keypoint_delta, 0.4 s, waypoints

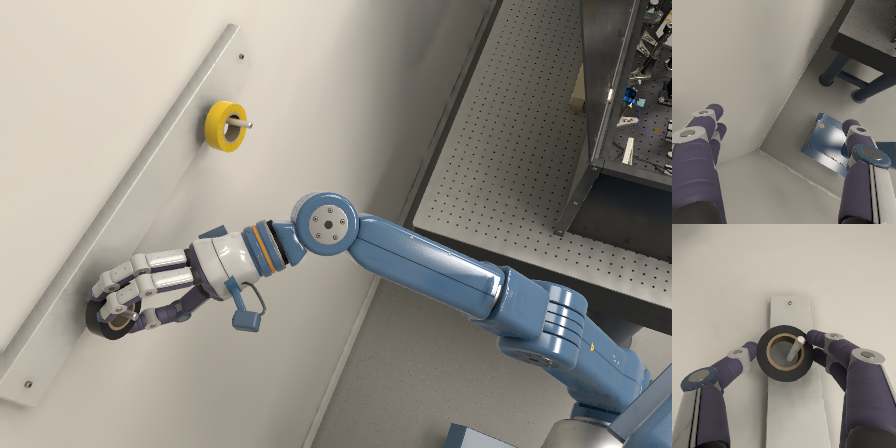R -281 548 202, -91 -1 -42, 2 -100 -2, 54, tips 0 -37 146, 12 32 146, -12 37 147. L -239 827 -52, -4 80 60, 100 1 6, 126, tips 0 75 145, 12 -74 147, -12 -74 147. Camera 1304, -9 88 47, 100 10 0

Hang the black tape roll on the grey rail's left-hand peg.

R498503500499495500499504501t500501500i500500500m500499500 L501500499
